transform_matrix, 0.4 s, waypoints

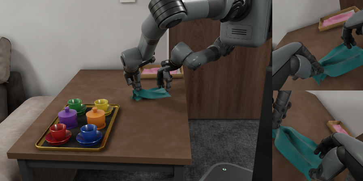R 380 145 41, 1 3 -100, 90 -45 0, 38, tips 17 20 123, 26 74 124, 6 74 124, -13 40 66. L 444 265 63, -12 -21 -97, -81 58 -2, 0, tips 12 -49 122, 23 -46 123, 6 -64 122, -14 -43 56. Base. Camera -338 1290 584, 57 -73 -38, -80 -60 -4
right matrix: 0.445 0.895 0.015 0.380 0.895 -0.445 0.031 0.145 0.034 -0.001 -0.999 0.041; gripper: 0.038; thumb: 0.017 0.020 0.123; index: 0.026 0.074 0.124; middle: 0.006 0.074 0.124; ring: -0.013 0.040 0.066
left matrix: -0.568 -0.815 -0.117 0.444 -0.789 0.579 -0.207 0.265 0.236 -0.025 -0.971 0.063; gripper: 0.000; thumb: 0.012 -0.049 0.122; index: 0.023 -0.046 0.123; middle: 0.006 -0.064 0.122; ring: -0.014 -0.043 0.056
base: 0.000 0.000 0.000

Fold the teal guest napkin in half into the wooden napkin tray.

right matrix: 0.471 0.882 0.015 0.385 0.881 -0.471 0.030 0.149 0.033 -0.001 -0.999 0.029; middle: 0.006 0.074 0.125; ring: -0.013 0.040 0.067
left matrix: -0.567 -0.815 -0.118 0.444 -0.789 0.579 -0.207 0.265 0.237 -0.024 -0.971 0.063; thumb: 0.020 -0.070 0.113; index: 0.023 -0.036 0.119; middle: 0.006 -0.063 0.121; ring: -0.013 -0.042 0.057
